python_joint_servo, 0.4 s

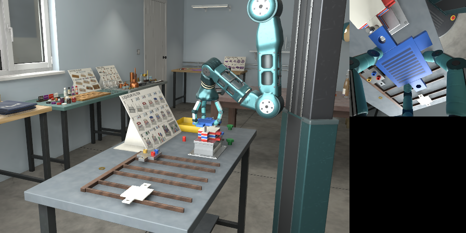R joints 35 -13 138 -31 -98 -138, 237 -178 985, 0 1 -100, -1 100 1, 83, tips 0 -57 152, 35 20 152, -45 26 152. Torso joints 799. Base. Camera 523 1178 1316, -11 -97 -22, -99 11 1
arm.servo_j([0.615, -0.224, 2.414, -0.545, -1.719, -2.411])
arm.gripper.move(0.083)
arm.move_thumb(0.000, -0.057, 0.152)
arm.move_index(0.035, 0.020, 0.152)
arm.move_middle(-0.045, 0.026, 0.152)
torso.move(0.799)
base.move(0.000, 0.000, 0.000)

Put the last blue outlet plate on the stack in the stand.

arm.servo_j([1.062, -0.072, 2.259, -0.313, -1.557, -2.733])
arm.gripper.move(0.068)
arm.move_thumb(0.000, -0.028, 0.148)
arm.move_index(0.004, 0.004, 0.139)
arm.move_middle(-0.008, 0.007, 0.141)
